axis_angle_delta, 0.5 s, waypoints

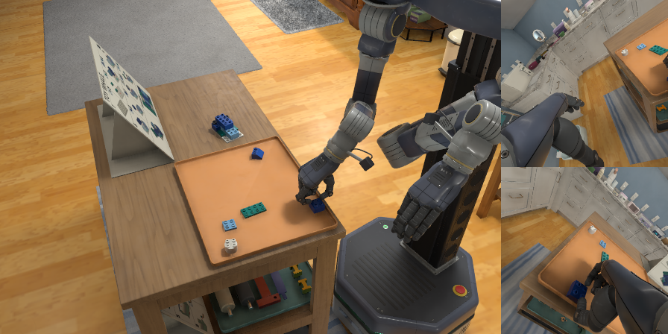R 424 -43 20, 0 0 -100, 98 -18 0, 13, tips 18 27 107, 18 67 108, 6 43 74, -10 40 66, -21 39 60. L 382 239 180, 0 0 -100, -100 0 0, 96, tips 15 12 123, 21 -106 124, 4 -106 125, -13 -107 122, -28 -104 102. Camera 1009 638 920, -38 -65 -65, -84 53 -5

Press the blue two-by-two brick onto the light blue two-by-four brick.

right position: 0.0 0.0 0.0; gripper: 0.0; thumb: 0.0 0.7 -0.3; index: 0.1 -0.7 -0.3; middle: 0.0 0.0 -0.2; ring: 0.0 0.0 -0.3; little: 0.0 0.0 -0.2
left position: 0.0 0.0 0.0; rotation: 0.93 0.29 0.25 0.2; thumb: 0.0 0.0 0.0
